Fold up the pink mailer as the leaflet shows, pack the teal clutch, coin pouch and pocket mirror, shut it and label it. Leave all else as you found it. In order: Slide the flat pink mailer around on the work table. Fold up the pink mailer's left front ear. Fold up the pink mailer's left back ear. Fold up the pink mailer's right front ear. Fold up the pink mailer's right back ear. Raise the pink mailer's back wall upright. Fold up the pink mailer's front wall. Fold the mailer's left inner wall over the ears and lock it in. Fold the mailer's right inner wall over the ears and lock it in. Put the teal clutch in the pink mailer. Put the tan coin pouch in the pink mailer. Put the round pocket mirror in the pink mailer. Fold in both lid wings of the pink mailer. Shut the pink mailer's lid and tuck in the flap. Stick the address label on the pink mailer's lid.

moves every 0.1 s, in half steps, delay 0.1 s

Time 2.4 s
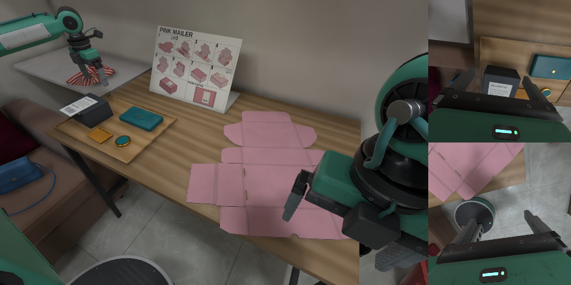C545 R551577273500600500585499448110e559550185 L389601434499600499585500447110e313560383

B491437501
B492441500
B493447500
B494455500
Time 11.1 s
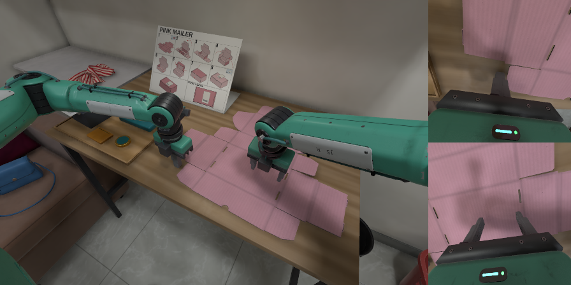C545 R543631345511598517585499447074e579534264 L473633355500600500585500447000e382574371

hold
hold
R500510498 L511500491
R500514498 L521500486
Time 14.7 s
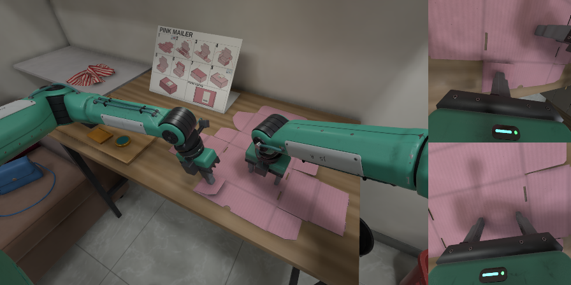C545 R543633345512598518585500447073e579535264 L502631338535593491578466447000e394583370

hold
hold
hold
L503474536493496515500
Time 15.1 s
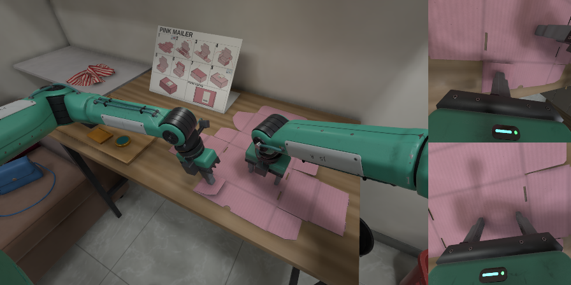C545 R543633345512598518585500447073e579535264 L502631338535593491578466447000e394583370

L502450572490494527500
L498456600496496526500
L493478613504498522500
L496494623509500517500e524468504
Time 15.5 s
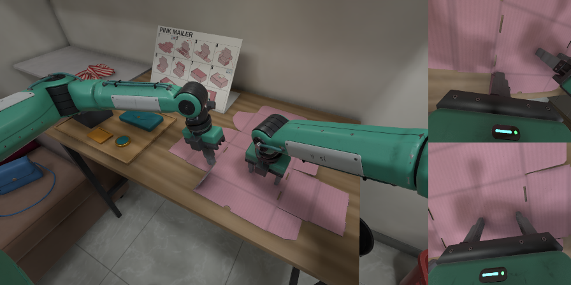C545 R543633345512598518585500447073e579535264 L502623354520597489584477450000e399576371

L502502622511500515500e530472501
L504506622511500515500
L504508622509500515500
L504516620509500513500
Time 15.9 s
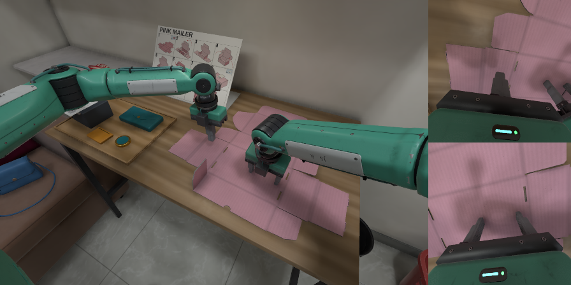C545 R543633345512598518585500447073e579535264 L502624384506600495586492449000e407570371

L505526610509500513500
L504546572509500509500
L503558530e524518494
L499544508
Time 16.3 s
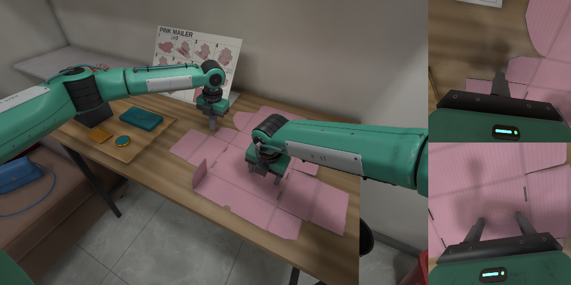C545 R543633345511598518585500447073e579535264 L502633400500600499586500449000e415572370

hold
hold
L508504497
L516502495
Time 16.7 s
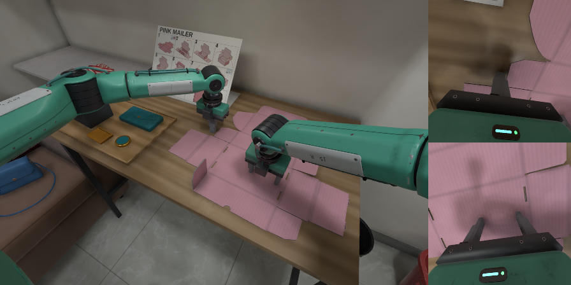C545 R543633345512598518585500447073e579535264 L502634400500600500586500449000e415572370

R500524496 L519502492
L517500493
L511494493498500496500
L507486493495500492500
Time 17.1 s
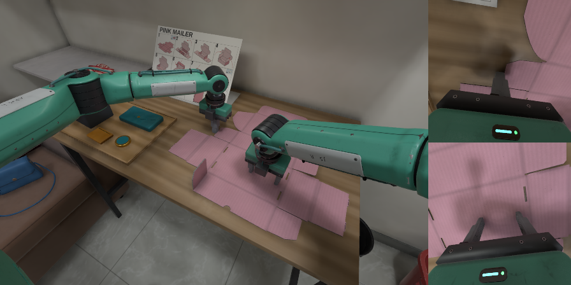C545 R543633345512598518585500447073e579535264 L504633400500600500586500449000e417572369

L509478493493500487500
L513472491491500483500
L517468489490502481500
L523466484488502481500
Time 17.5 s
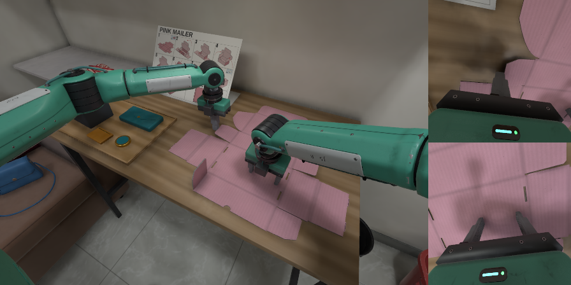C545 R543633345512598518585500447073e579535264 L505629399509600495586490450000e414572370

L530470479486500477500
L536476475486500475500
L542484472486500479500
L544486474491500483500
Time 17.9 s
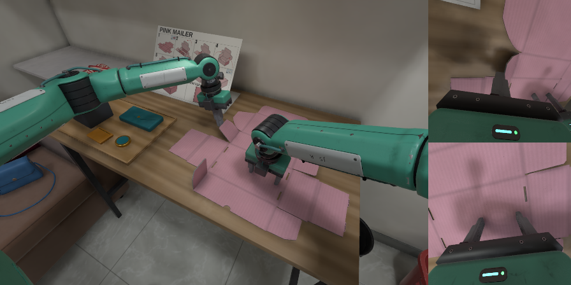C545 R543633345512598518585500447073e579535264 L511623395524596486583472451000e411573370

L542486474495500490500e524498496
R502524496 L540494473498500496500
L542502474
L540512477
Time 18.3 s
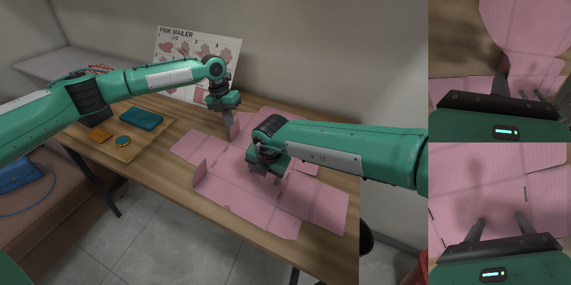C545 R543633345512598518585500447073e579535264 L520621390529594483581466452000e415574369

L538520477
L532528479
L525532484
L519534488
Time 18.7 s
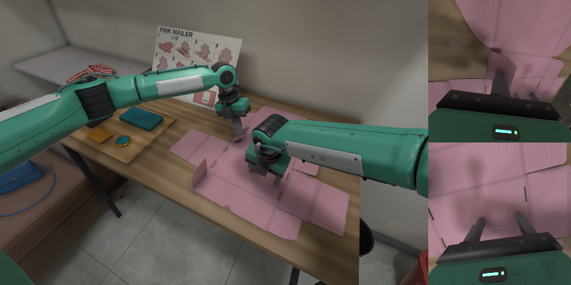C545 R543633345512598518585500447073e579535264 L527625386530594483581466452000e422576367

L513530493
L508524495
L504514498
hold
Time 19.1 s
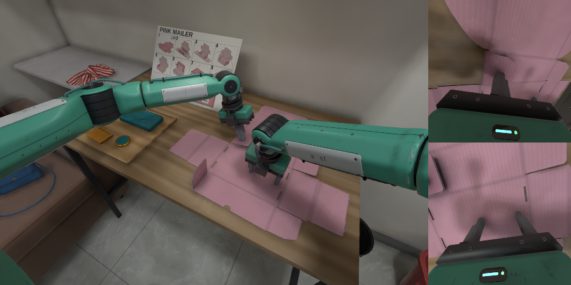C545 R543633345512598518585500447073e579535264 L530631384530594483581466452000e425579365

hold
hold
L489480489502502504510
R503518494500500502491 L474460478505504508516e483472511
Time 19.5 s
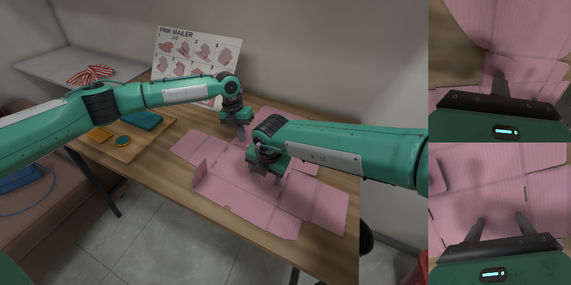C545 R543633345512598518585500447073e579535264 L530631384529594483581466452000e425579365

R514484479498498502500 L458460475507504509500e467470515
R527448460494498504473 L446474476507502511530e461476515
R542438428491500507500 L438480475505500512500
R548460398489500509473e544482408 L441482469507500511520
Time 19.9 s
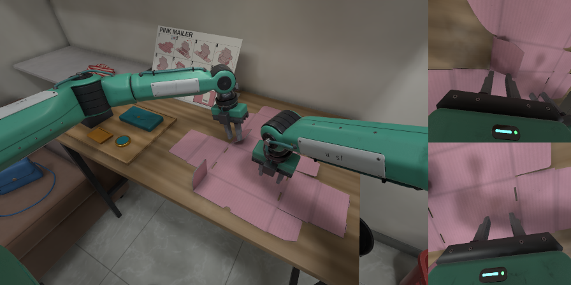C545 R548627339509598515585500447038e582532259 L521624379522597487582475449030e418574369

R550482383487500509500 L476494456517500509500
R546494382485500509482 L513504441525498508516
R542512380485500509500e545538396 L531508433527498508500
R533528389489500507500e536548409 L531510433527498508510
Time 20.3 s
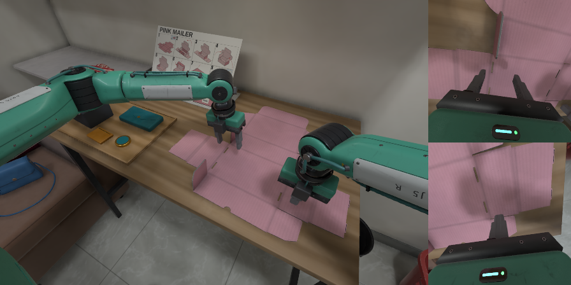C545 R559624312502600504585500447000e594533231 L518623367515599503584489447063e418570369

R520550426492500505500 L523526442525498506500
R507560467e509542493 L516542456520498504500
R499542492e506536505 L508548479510500501500
Re502514504 L501540494
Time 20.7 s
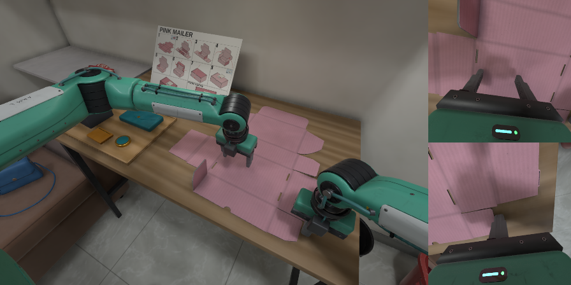C545 R562634301500600500585500447000e598541224 L523631358511598518585500447074e426571367

R498502500 L498522498
hold
hold
R486500501 L498516498
R476496504498498500500 L498518498
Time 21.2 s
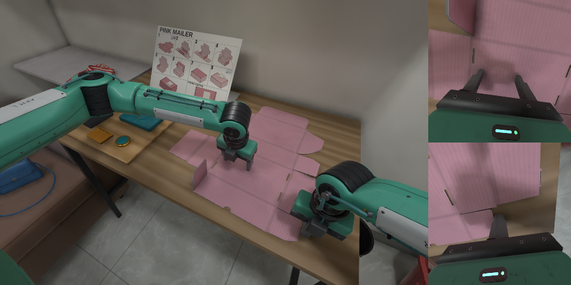C545 R562634301500600500585500447000e598541224 L523632358511598519585500447073e426572367

R476496506 L498520498
R481494510 L498522498
R485490511504500504500
R489482511507500507500
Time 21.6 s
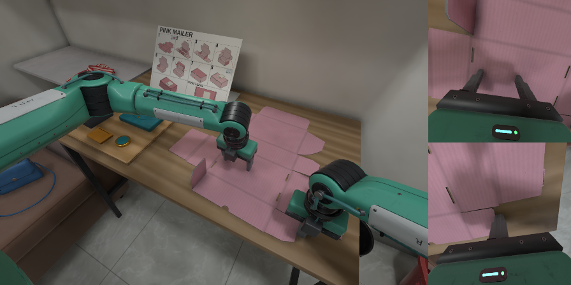C545 R559634301501600499585499448000e597540226 L523632358511598519585501447073e426572367

R489474511509500513500
R487468511511500517500
R483466513514500519500
R477466518516500521500
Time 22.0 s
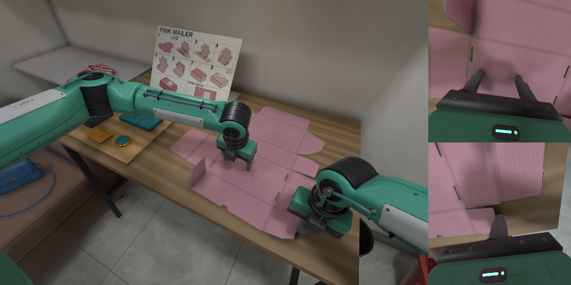C545 R558629302492600504585509448000e598541220 L523632358511598519585501447074e426572367

R470468523516500523500
R464472525516500523500
R458480530516500521500
R460484527513500515500
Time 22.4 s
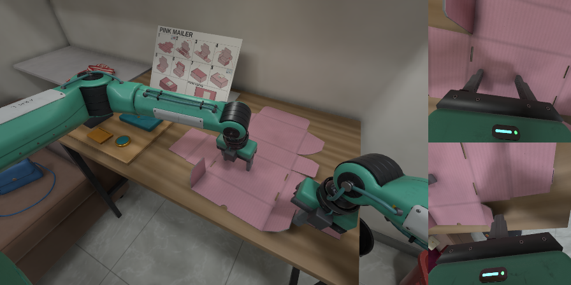C545 R552623306477596514582527450000e599544216 L523632358511598519585500447074e426572367

R460486523511500507500e497496516
R458492524508500501500e495488531
R458502526506500498500
R460510525506500498500
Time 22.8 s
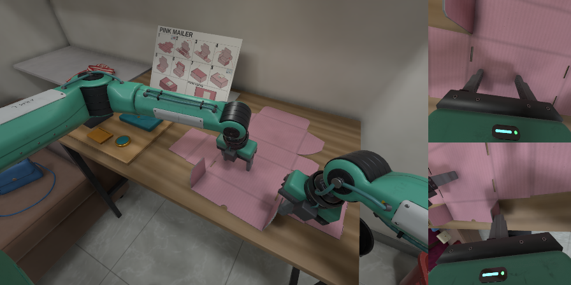C545 R545621311473594520581534452000e599543219 L523633358511598519585501447074e426572367

R462518523506500498500 L498522498
R468524521506500498500
R475530516504500498500
R481532512504500498500
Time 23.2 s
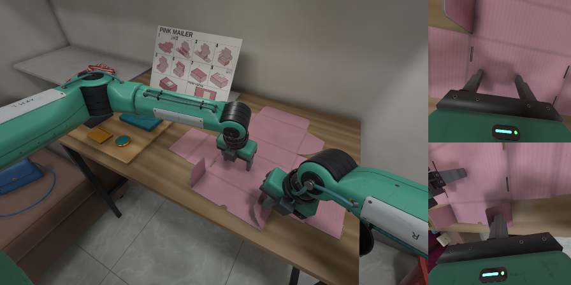C545 R536625316475594525582534454000e597544229 L523633358511598519585501447074e426572366

R487530509504500498500
R490524505504500498500
R494512502
R498504500
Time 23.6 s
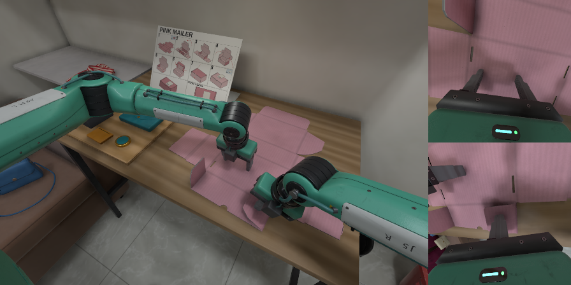C545 R533631318476593527582534455000e597546232 L523633358511598519585501447074e426572366

hold
hold
R529474516484504499500
R561450529470508497500e485464531
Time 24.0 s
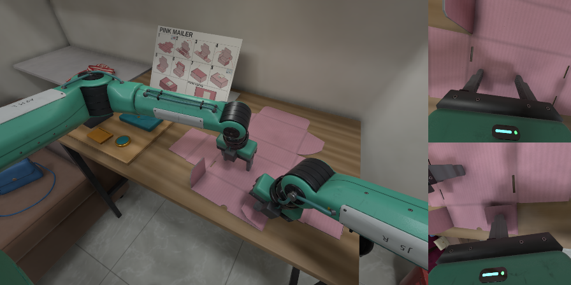C545 R534631318476594526582533454000e597546232 L523633358511598519585501447074e426572366

R586454541473508492500e485466531
R602476546483504487500e488482527
R610492549489500485500
R611502553491500485500
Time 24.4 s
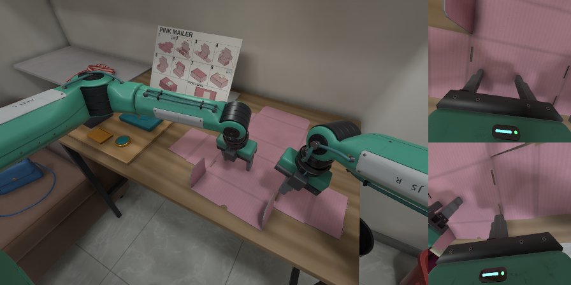C545 R557623328485598509582517445000e594540239 L523633358511598519585501447074e426572366

R609506555491500485500
R607508557491500485500e479510556
R605516555491500485500e475516560
R599526552493500485500e473526564
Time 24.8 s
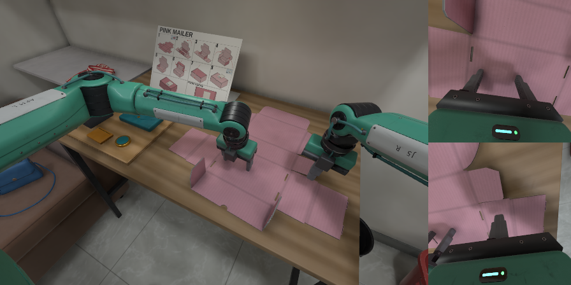C545 R577624339494600503583507445000e591542247 L523633358511598519585501447074e426572367

R565544535e480532550
R527556514499500494500
R506542501
R500516502
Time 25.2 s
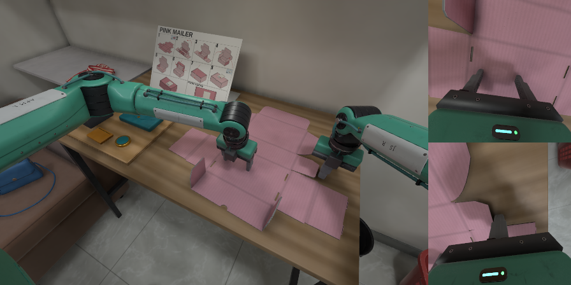C545 R589634344500600500583500444000e587547256 L523633358511598518585501447074e426572367

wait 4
R498504500
R498508500
hold
hold
R495502510500498502500
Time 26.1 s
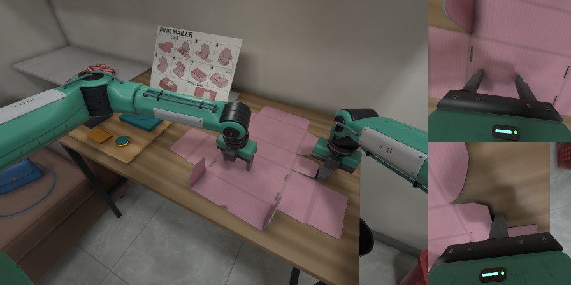C545 R589635345501600500583500444000e587548257 L523633358511598519585501447074e426572366

R490496519500496502500 L498524498
R486496519
R489496511
R489490509502500502500
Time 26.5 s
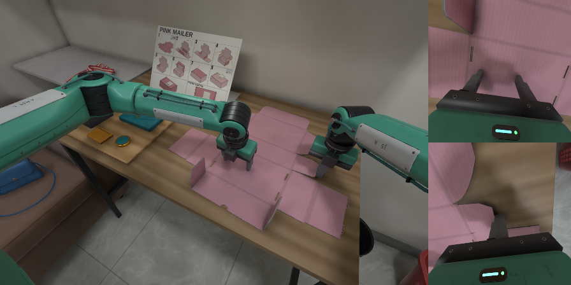C545 R588634347500600499584500446000e586549259 L523632358511598519585500447074e426572367

R489482507504500506500
R489476507509500511500
R487472509511500515500
R483470511512500519500
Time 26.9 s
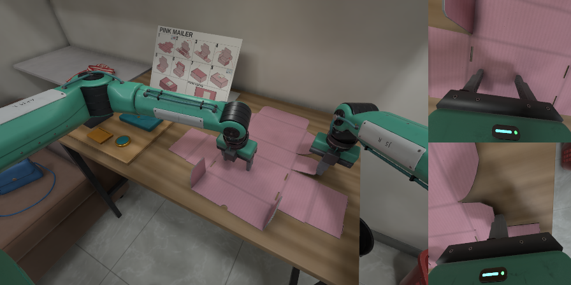C545 R587631348496600502584504446000e586548257 L523633358511598519585501447073e426572367

R479468514514500521500
R473470516514500521500
R470472521514500521500
R464478523514500519500
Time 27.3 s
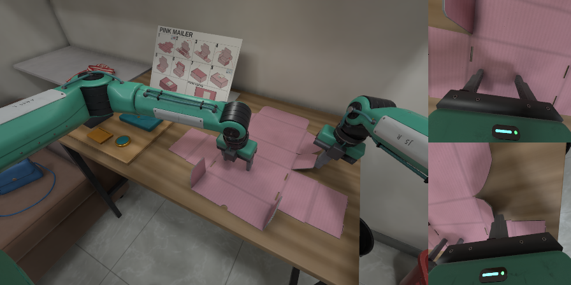C545 R582624351481597512582523448000e589550253 L523633358511598519585501447073e426572367

R462482523511500517500
R460488525
R458494528502500504500e486498523
R458502528e483496532
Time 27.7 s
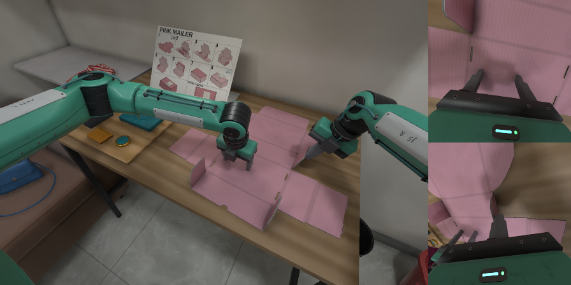C545 R576621355471594518579534450000e589551254 L523633358511598519585501447073e426572367

R460510525
R464520523
R468528521
R475532516
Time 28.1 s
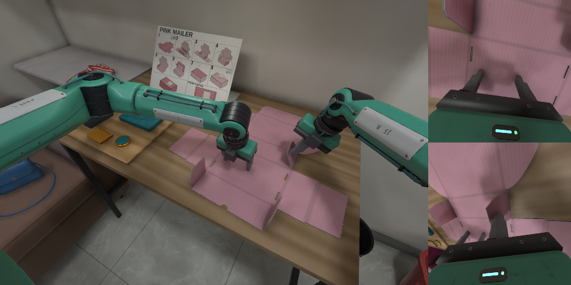C545 R567623360471594518579534450000e586551259 L523633358511598519585501447073e426572366

R481532512
R487530507
R490524505
R496514502
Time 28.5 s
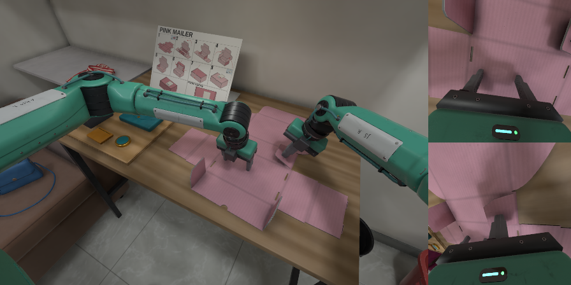C545 R563629363471594518579534450000e584555263 L523633358511598519585501447073e426572366

hold
hold
hold
hold
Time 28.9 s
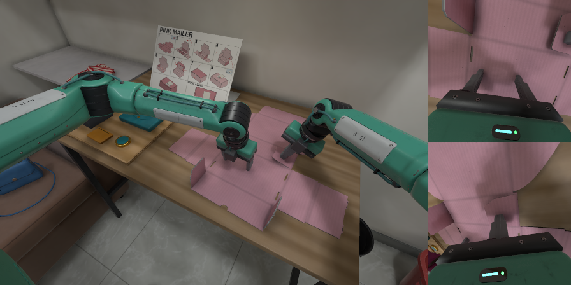C545 R562631364471594518579534450000e583556263 L523633358511598519585501447073e426572366

R500502500
R502504500
hold
hold
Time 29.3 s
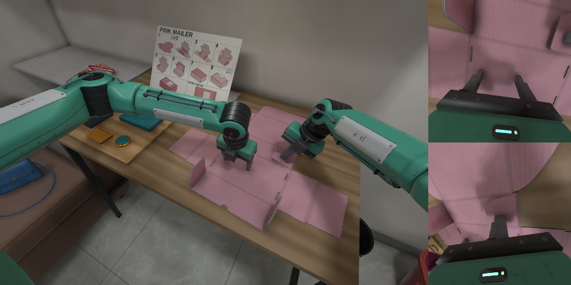C545 R562632364471594518579534450000e583556263 L523633358511598519585501447073e426572366

hold
R509448491498500496500
R521398482495502492510
R522396478489518491500e501428484
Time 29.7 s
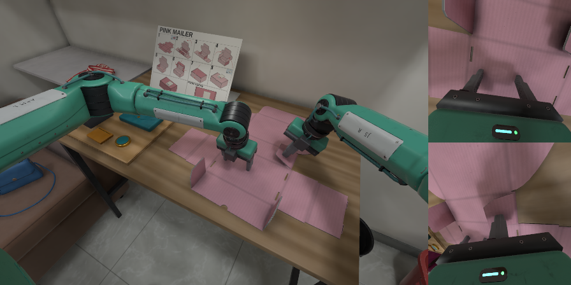C545 R564624363473595518580532449000e584554262 L523633358511598519585501447073e426572366

R520430476483538491519
R515460483483552493500
R513478489486558495511
R509490491486560497500
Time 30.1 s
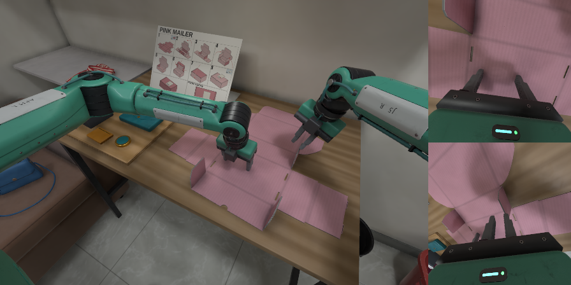C545 R569610358484598514558521421031e584539259 L523633358511598519585501447073e426572366

R505492494486562499510
R505494494486562499500
R506494496488562497512e483474513
R504496500488560497500
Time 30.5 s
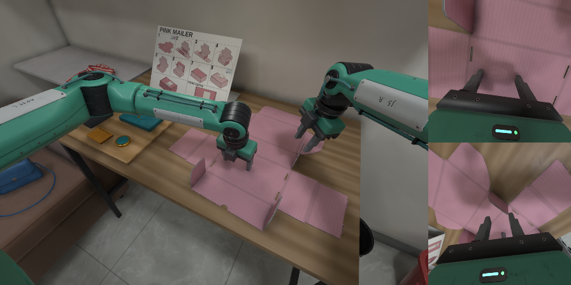C545 R570609357491599510516511402053e581534260 L523633358511598519585501447073e426572366

R502496504488560499511
R503498508488562499500
R503498510488562499512
R501500514486560499500
